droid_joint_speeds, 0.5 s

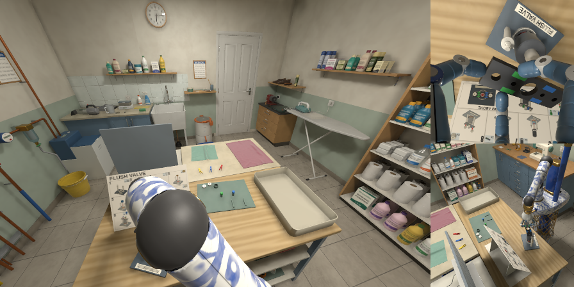R joints -65 27 -33 104 16 55 -39, 406 269 1007, -1 -4 -100, 43 90 -4, 44, tips 0 -30 134, 26 14 132, -26 15 133. Torso joints 575. Base. Camera 27 129 1624, 83 -22 -51, -25 -97 0

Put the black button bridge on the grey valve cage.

[-0.03, -0.07, 0.02, 0.11, 0.03, -0.13, 0.01, 0.80, 0.000, 0.000, 0.000, 0.000, 0.002, 0.002, 0.000, 0.000, 0.000, 0.000, 0.000, 0.000, 0.000]
